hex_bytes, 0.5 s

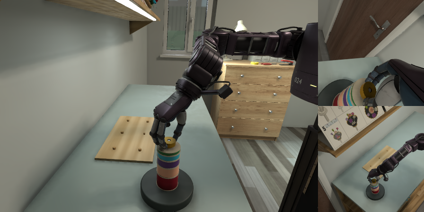R 31 244 388, 0 100 0, -87 0 -49, 23, tips 7 22 103, 20 56 105, 5 58 105, -9 34 51, -18 34 45. Base. Camera 397, 1 37 93, 100 -2 0

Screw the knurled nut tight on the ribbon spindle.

8008037FF80180AACEE7983480F7FC8008008007FD7F27F68028167CD7FD8117E9800800800
